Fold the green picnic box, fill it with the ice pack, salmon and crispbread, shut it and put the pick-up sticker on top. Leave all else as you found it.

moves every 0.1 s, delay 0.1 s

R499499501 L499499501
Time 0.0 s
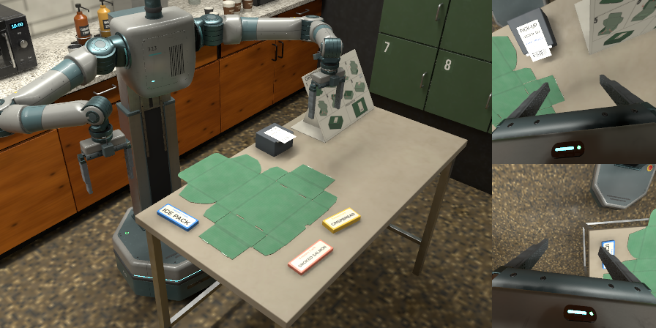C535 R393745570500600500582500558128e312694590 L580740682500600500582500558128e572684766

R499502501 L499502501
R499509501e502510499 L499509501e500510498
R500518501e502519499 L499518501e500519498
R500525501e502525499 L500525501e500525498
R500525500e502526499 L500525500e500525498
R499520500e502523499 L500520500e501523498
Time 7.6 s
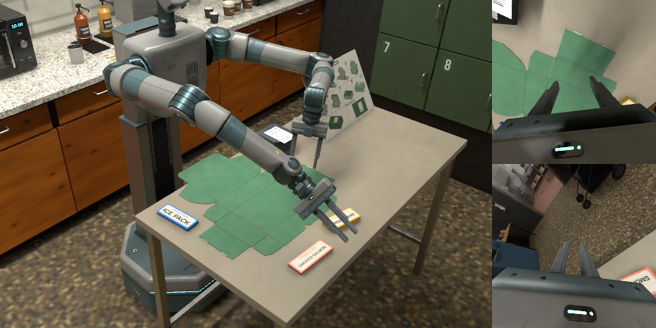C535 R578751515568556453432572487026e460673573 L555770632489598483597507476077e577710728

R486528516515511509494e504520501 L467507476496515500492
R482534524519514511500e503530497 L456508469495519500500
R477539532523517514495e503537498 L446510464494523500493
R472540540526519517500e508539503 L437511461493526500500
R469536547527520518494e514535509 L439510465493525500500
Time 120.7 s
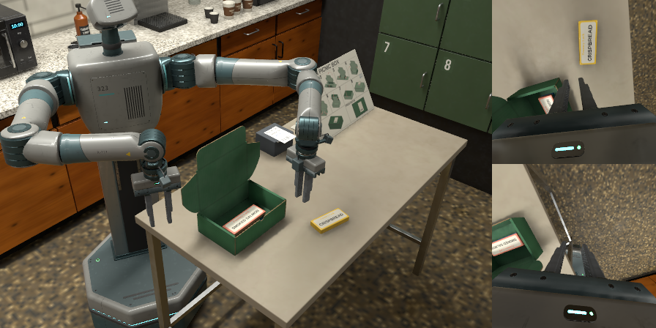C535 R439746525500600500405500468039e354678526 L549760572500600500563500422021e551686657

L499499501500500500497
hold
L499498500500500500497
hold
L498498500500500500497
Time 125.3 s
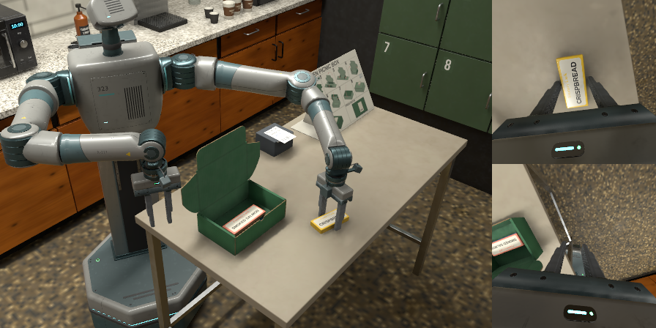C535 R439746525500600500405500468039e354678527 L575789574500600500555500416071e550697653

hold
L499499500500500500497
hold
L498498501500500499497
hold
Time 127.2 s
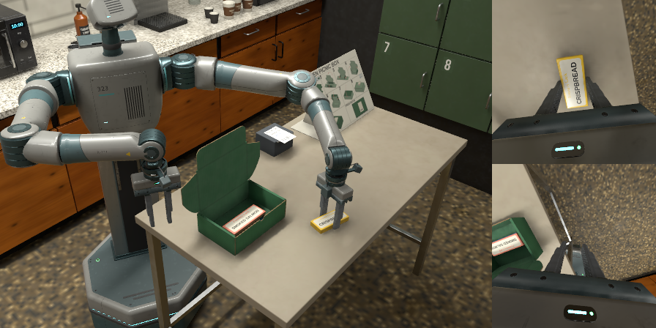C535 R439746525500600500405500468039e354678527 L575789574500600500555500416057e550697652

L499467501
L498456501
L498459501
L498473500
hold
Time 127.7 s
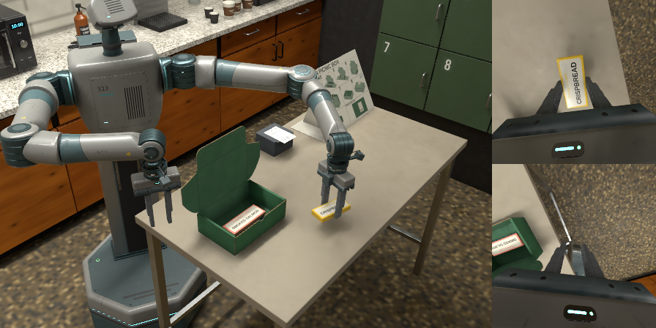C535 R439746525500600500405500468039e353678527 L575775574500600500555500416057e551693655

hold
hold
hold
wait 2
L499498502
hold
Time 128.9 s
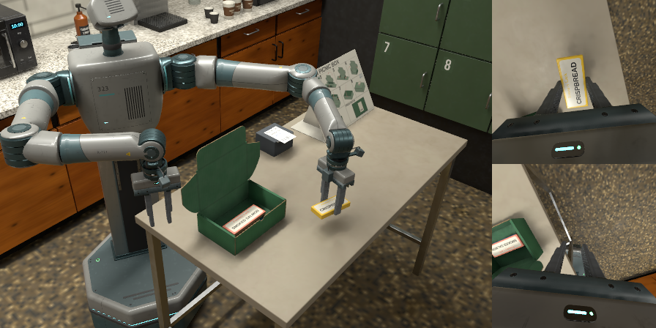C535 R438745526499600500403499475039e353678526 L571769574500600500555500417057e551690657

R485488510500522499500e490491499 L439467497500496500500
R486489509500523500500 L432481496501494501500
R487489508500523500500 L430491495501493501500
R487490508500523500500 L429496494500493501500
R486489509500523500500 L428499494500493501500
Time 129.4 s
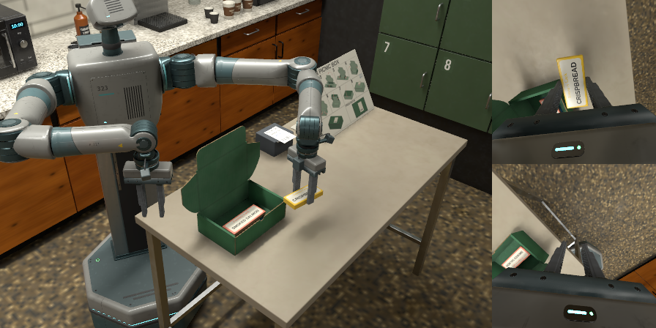C535 R433741529500600500400500509039e347674526 L544760572501600500562499422057e551686657

R486489510500522500500 L426499494500493501500e496497476
R486488510500522500500 L426499495501492501500
R486489509500523500500 L427499495501492501500
R486489509500523500500 L431503495500493501500
R487489509500523500500e489490501 L442515497500494501500
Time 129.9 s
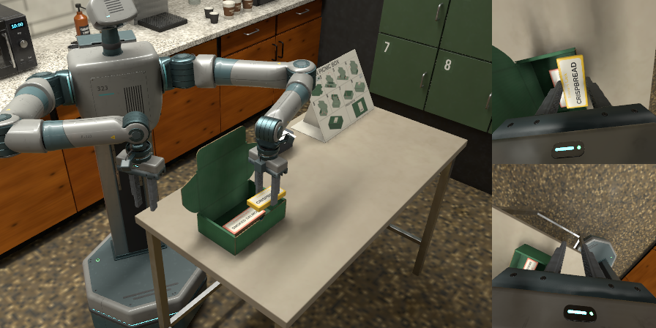C535 R428737533500600499408500539039e343671526 L516760570501600500570500428057e549685649

R487489509500522500500e490487502 L455529500500496500500
R487489509500522500500 L471541503e496517482
R486489509501522500500 L484545504500499501500e497517488
R486489509501523500500 L493538503e498515494
R486489509500523500500 L497527502
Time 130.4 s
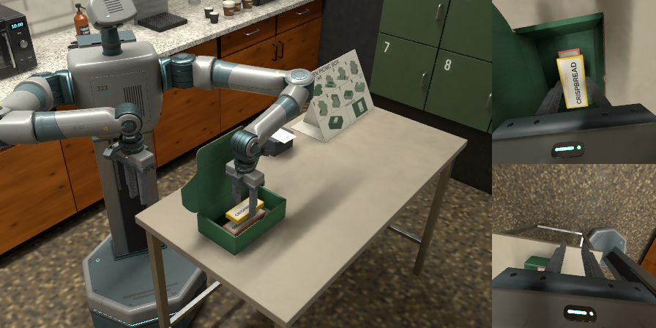C535 R422732537500600500428500570039e337664527 L501776570500600500573500432057e547691639

R486489509500523500500 L499514501
R487489509500521500500 L499505501500500500518
R490493507500515500500
hold
hold
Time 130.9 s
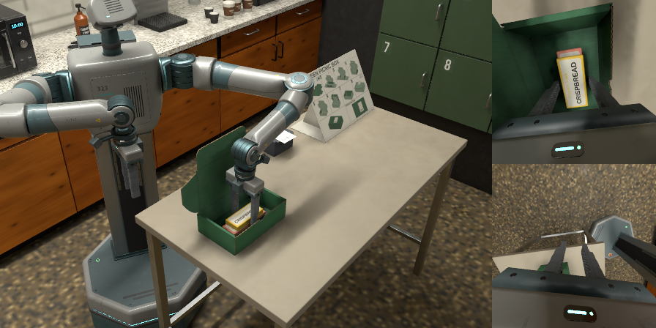C535 R418728540500600499450501586039e333661528 L501780570500600500573500432075e547693639

L499497500
L499483500
L500467500499500499497
L502449503499502499500
L504440507500504500497
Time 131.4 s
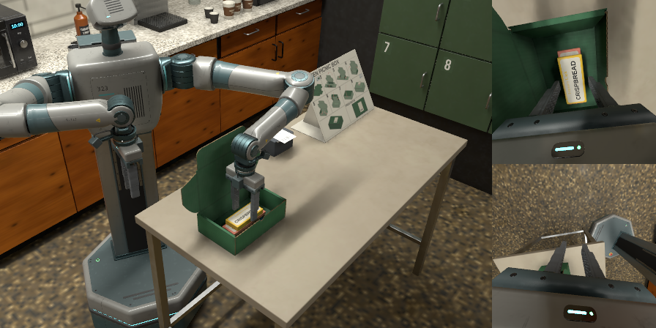C535 R418728540500600500450500586039e333661528 L501771570500600499573499432072e547690641

L507435514501508500500
L509436520501511500497e504475522
L511437524501514500500e504475526
L511437526500514500497e503477527
L510437526500515500500e502480525
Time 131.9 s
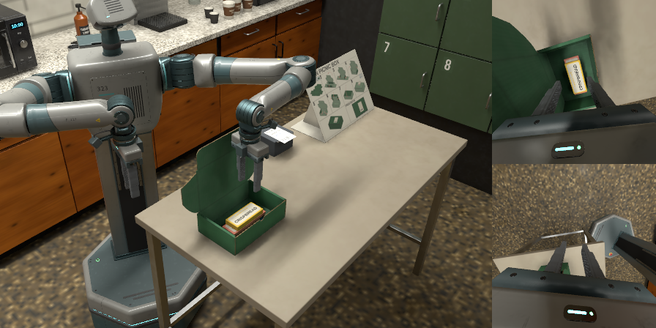C535 R418728540500600500450500586039e334661528 L506744578500600499561500421063e549679651

L510440525501513500497e501481522
L506458518501510500500e500488513
L503478510501505500497
R499499500
L499499500500500499497
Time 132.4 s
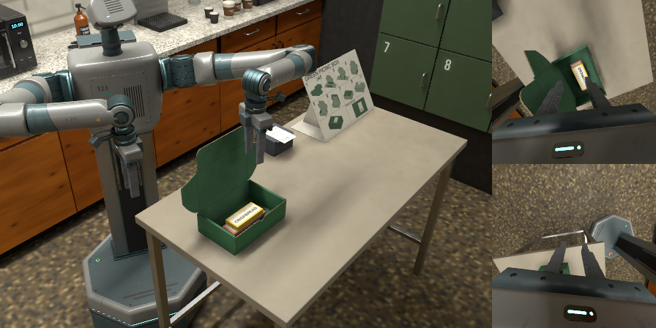C535 R418728540500600500450500586039e333661528 L509728585500600500550500414057e550674658

hold
L498499501500500500497
hold
L499499501500500500497
hold
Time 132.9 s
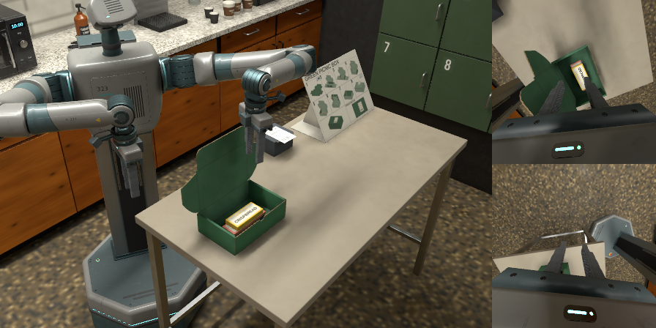C535 R418728540500600500450500586039e334661528 L509728584500600500550500414048e550674658

L499499501500500500497
hold
L498499501500500500497 B500500502
B500500511
B500500528
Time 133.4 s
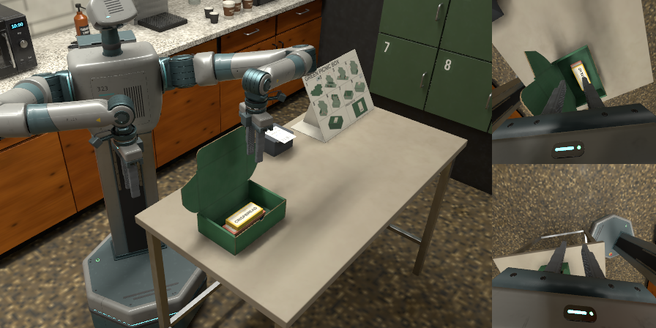C535 R418728540500600500449500586039e334661528 L509728585500600500551500414042e550674659

L500499501 B499500545
B499500558
R500499502500500500500 B499500563
B500499562
B499499553
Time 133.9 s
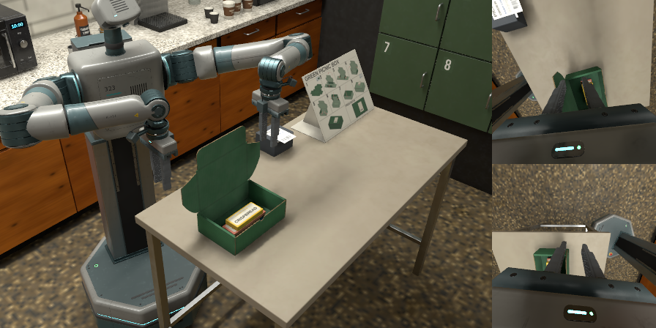C535 R442728549500600500434500575039e358661522 L523728611500600500566500425042e549674687

B499500540
B500500522
hold
R498499499
hold
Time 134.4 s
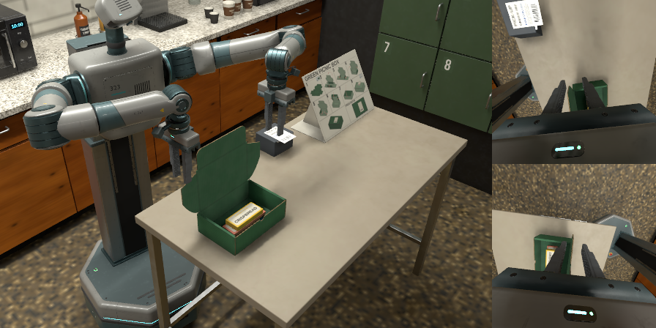C535 R453728555500600500427500568039e375661520 L527728624500600499573500432042e545674707

hold
hold
hold
hold
hold
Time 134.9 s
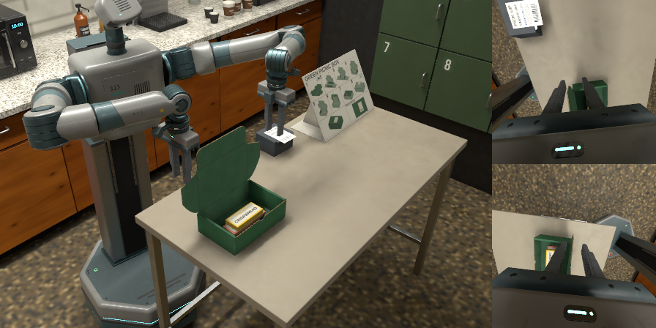C535 R453728556500600500427500568039e375661520 L527728625500600500573500432042e545674707

R500512501 L476499491
R502525503 L457501484500499500497
R503535504 L452510482
R503536502 L464521486
R502525502500499500500 L480532493
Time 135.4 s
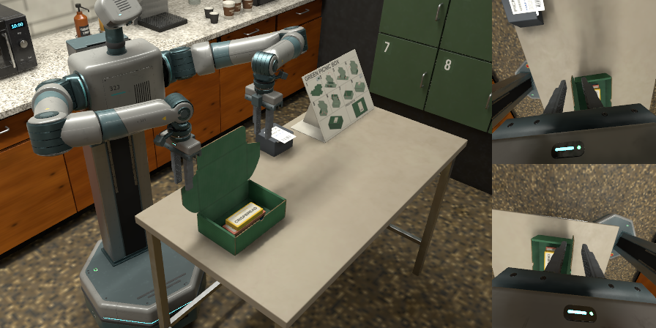C535 R454738556500600500427500568039e377667519 L514731619501600500573499432039e546673698

L490535497e502511492
L496526500500500500500e502510496
Le501504497
hold
R498500500500500499461 L498499500500500500461
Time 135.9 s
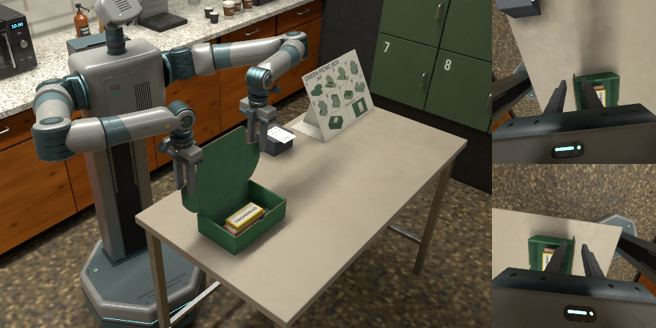C535 R455741557500600500426500568039e378669519 L512741619500600500574500432039e547676696

L498500500
hold
hold
hold
hold
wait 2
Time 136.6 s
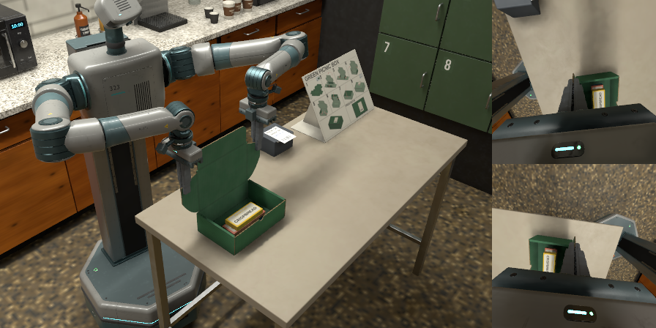C535 R454742556501600500426501568002e378669519 L512741618501600500574499432002e547676696

R499499500500499500500 L499499500500502500500
R502499497500490501500 L501499497500511500500
R506499495500479501500 L504499493500521500500
R511499493500468500500e509507502 L507499489500532500500
R514499493500462500500e511506503 L508499485500539500500
R517499494500458500500e513505504 L506499483500542500500
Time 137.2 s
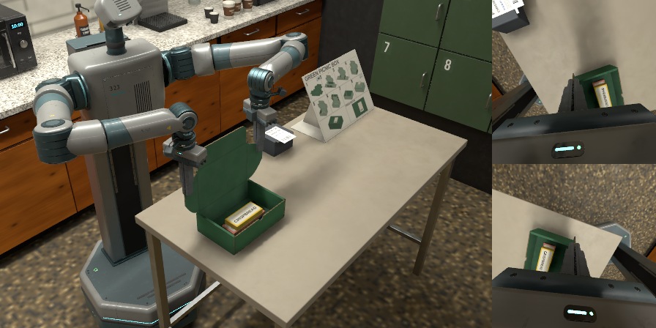C535 R458742554500600500409500541002e380671519 L514741615500600500548500412002e547677694

R518499496500457500500 L504499481500543500500
R518498499500456499500 L501499481499544500500
R518499502500456499500 L499499480499544499500e500501479
R518498504500456499500 L496499481499544499500e499499478
R518498506500456499500 L495499481499544499500e499500478
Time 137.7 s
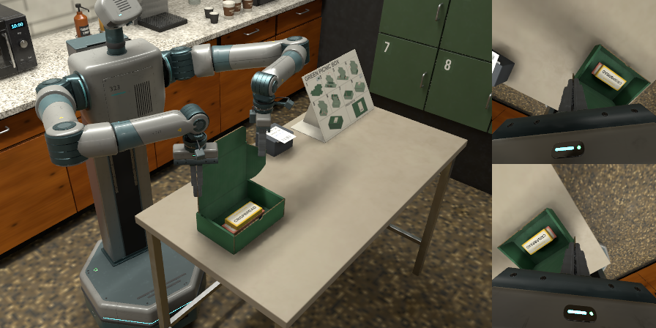C535 R465742553500600501401500484002e386673521 L516741608500600500492500400002e547678688

R517498509500456499500 L492499482499544500500e499501479
R515499510500458500500 L491499483500542500500e499501479
R511499508500469500500 L492499488500532500500
R506499505500481500500 L494499493500519500500
L496499497499509499500
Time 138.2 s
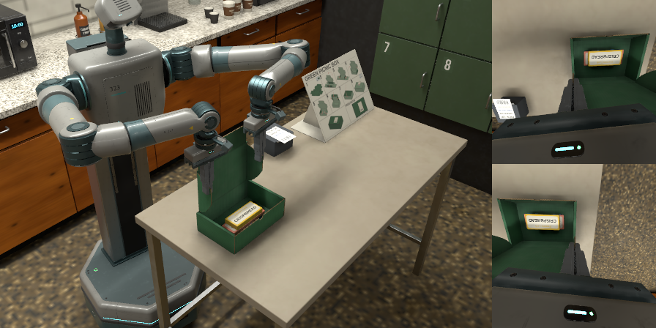C535 R472742557499600501428500431002e394676524 L513741601500600500437500422002e546678679

R499499501500497499516 L498499499499503499516
hold
L499499500500500500500
R499499501
R498499500500503500504 L499499501500497500504
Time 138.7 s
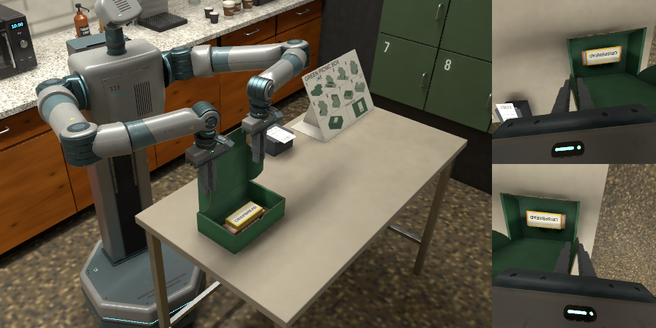C535 R472742557500600500429500429018e394676524 L513741601500600500435500424018e546678679

R495499494500517500500 L505498505500483500500
R490499487500534500505e491495496 L511498509500466500505
R487499481500546500500 L516498513500454500500
R485498480500551500509 L517499516500449499509
R481499479500552500500 L518499520500448499500e501499525
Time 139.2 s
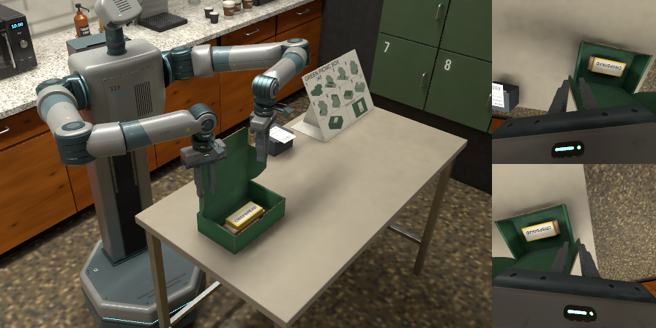C535 R470742552500600500408500462037e391674523 L517741604500600500469500405037e547678682

R478499480500549500500 L517499522500450499500
R482499485500535500500 L512499517500465500500
L505499510500482500500
hold
hold
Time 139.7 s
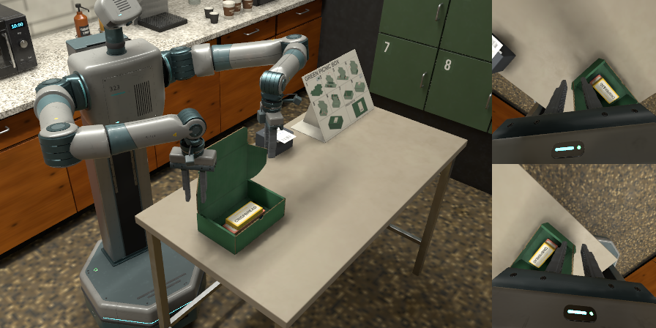C535 R463741546500600501401500515036e382674519 L523741610500600500523500403036e547678692

L499499500
hold
hold
R498499501
R498499501
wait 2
R485499501500518500509 L496499513500482500509
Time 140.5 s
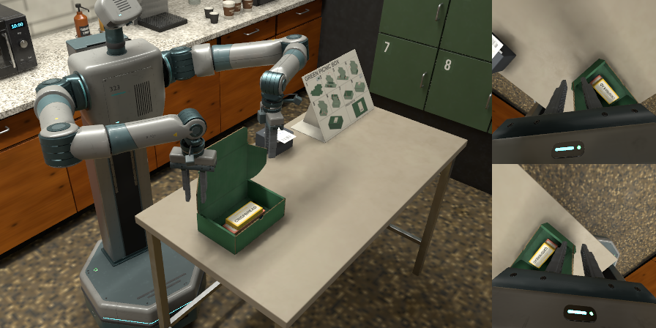C535 R463741546500600501401500515036e382673519 L523741610500600500523500403036e547678692

R471499503499535500514e478494493 L493499527500466500514
R459498512499545500500e471489492 L483498539500456500500
R457498523500542500500e473487494 L472498540500458500500
R474499531500530500500e492492499 L465498522500469500500
R497499532501518500500e513497505 L466499498501482500500
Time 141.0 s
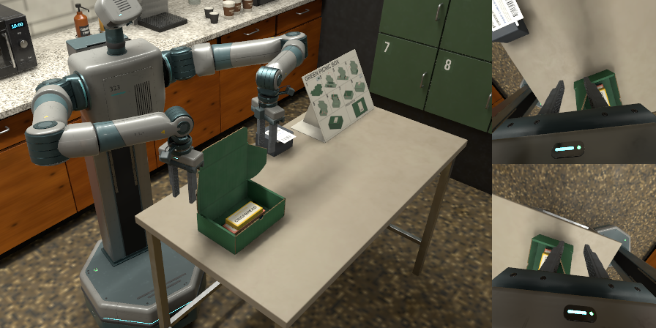C535 R451741551501600499420501560050e372669517 L517741623500600499566499425050e546678703

R520500525e530499510 L476500476
R532501517501503501500 L486501465
R535500515 L488500463
R533499520 L483499465
R528499526 L476498469499500500500e497493458
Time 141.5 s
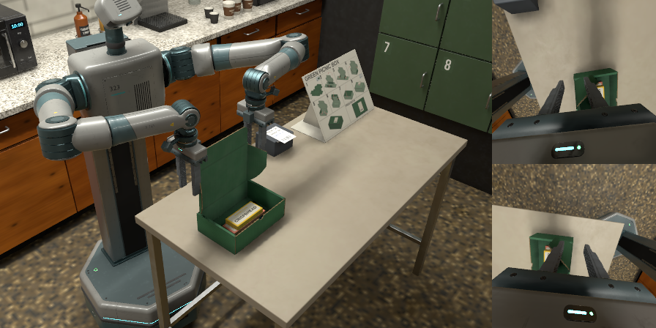C535 R461742560499600500427499568050e387669522 L509742612500600501573500432050e547676686

R524499530 L472498472e496492461
R519499530 L470498477
R514499529 L472498482
R508499520 L480499489
R503498510500499499460 L489499495500500500460
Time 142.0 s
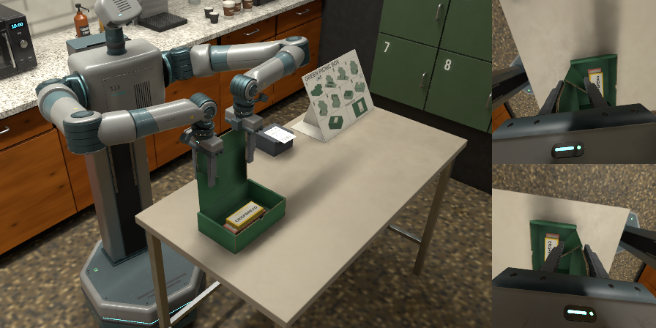C535 R470742571499600500427500568050e397669527 L499741602500600500574500432050e545673673

R500498503500500499460 L495499499500500500490
R498499501500500499464 L498499500500500500463
hold
R499499500500500500500
hold
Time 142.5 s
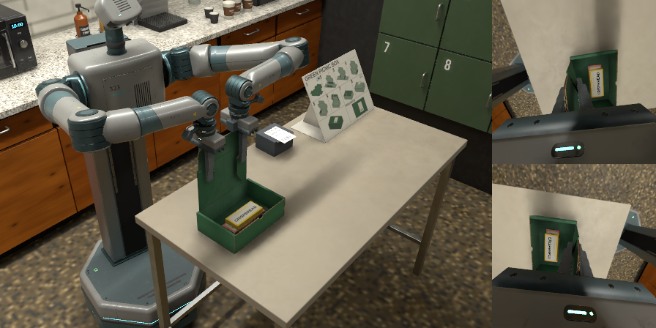C535 R471741573500600500427500568009e399668529 L496741601500600500574500432010e544672670

hold
hold
hold
hold
R499499499500499500529 L499499500500501500529
R503499495 L504499496
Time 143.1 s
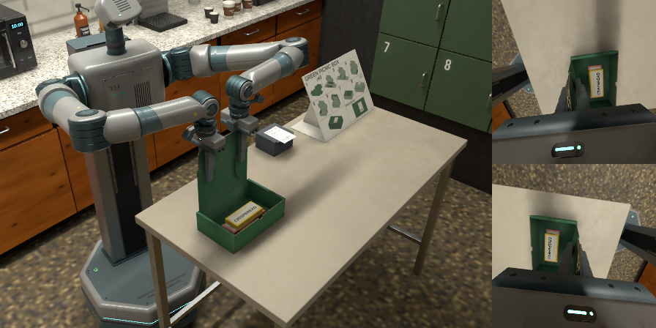C535 R471741573500600500427500568009e399668529 L497741601500600500574500433012e544672670

R508499491500499500540 L508499492500501500540
R511498488500500500536 L512498489500500500535
R511494489500500499519e502497502 L512493489499500500500
R507478494502500498500 L506477492498500502495
R502459500503500496493 L498459497497500503486
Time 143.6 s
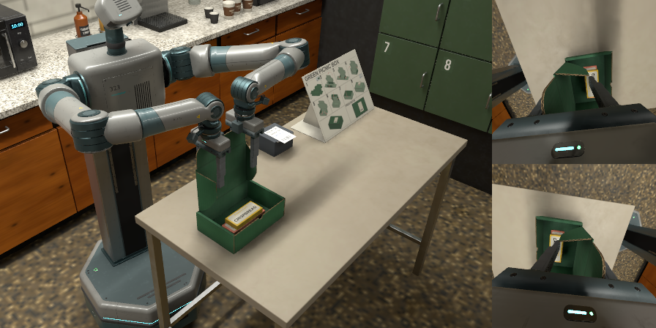C535 R475739569501600501427500568068e399668529 L501739597499600500573500432068e544672670

R495444503507500494500 L491444498496500503500
R492440501509500491500 L486438497496500503489e494472503
R497449493511500490500 L484435493496500503500e492469498
R505461484509500491500 L484438488497500503483e490470492
R515478478506500495500 L490457481499500501500
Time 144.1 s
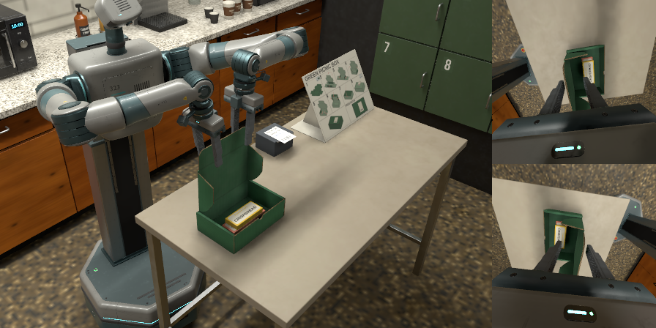C535 R474719568511599511427500568063e391662526 L497716595495600494573500432035e543663672

R522491477503500498497 L497479474502500499484
R522500480 L502495469503500497500
R519503483e512504505 L504502468504500496484
R516504485e509504504 L503503468504500496500
R513503486e509503504 L502502471503500496500
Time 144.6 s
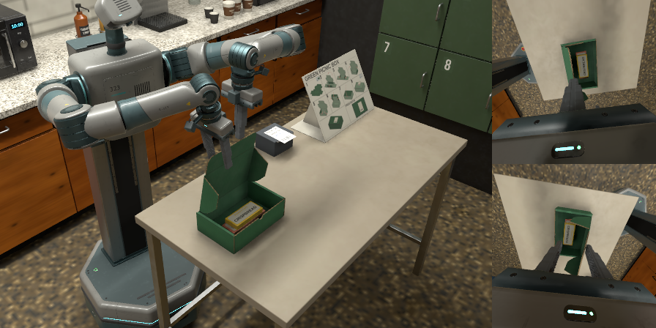C535 R484716559513598516427499568060e393664527 L497709582498600498573501432000e537656658

R509502491 L500501480502500497500
L500501490
hold
hold
hold
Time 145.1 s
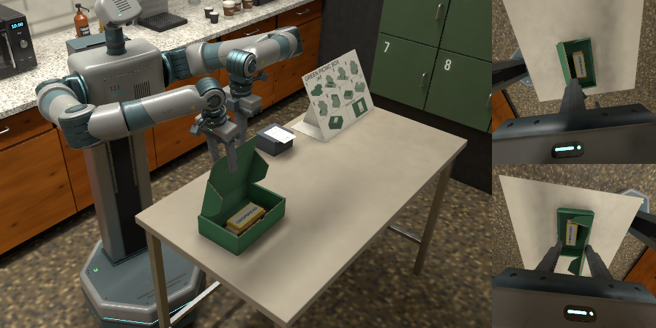C535 R486717556514598516427499568060e395664527 L498710577500600500573500432000e534656652

hold
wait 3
R499499500 L499499500
hold
hold
R499500500
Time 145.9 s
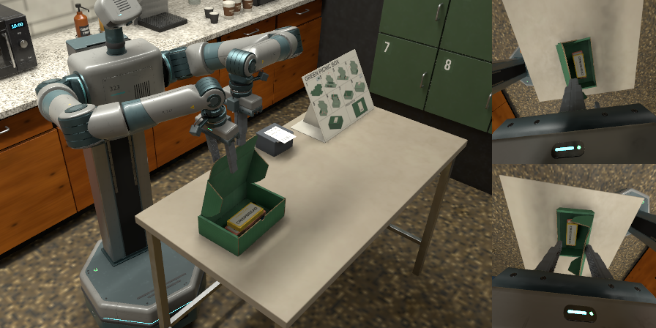C535 R486717556514598515427500568060e395664527 L498710577500600500573500432000e535656652

L498500501500499500500
L495503502500496500500
L491507503500494500500
L492509502500494500500
R498498501 L495509501
R495495503 L498509501
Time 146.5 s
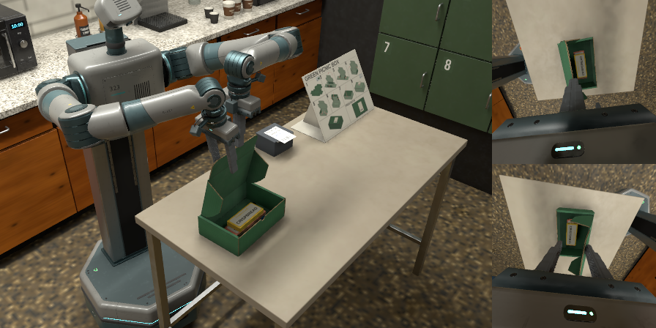C535 R486717556514598515427500568060e395664527 L496712577500600500577500436000e535656652

R491490506 L498513500
R488483508 L499521500
R487479509500498499506 L500529499
R486482507501492496500 L502539498e505520496
R485490503501483492510 L504541496501501501500e505521496
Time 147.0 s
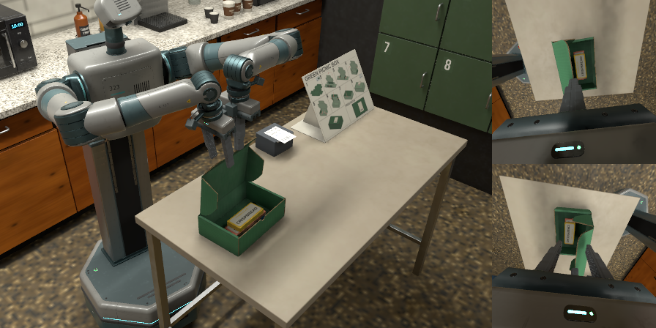C535 R483712559515598515426501567066e391661527 L496718577500600500578499437000e536660652

R482501499502473488500 L504541496502501502500
R481510496502466485509 L505539495502500502500
R482517495501462483500e468539478 L509532492503500503500
R485522496500461482508e471542481 L514525488503500503500
R489527498499461481500e474546484 L518518485503500504500
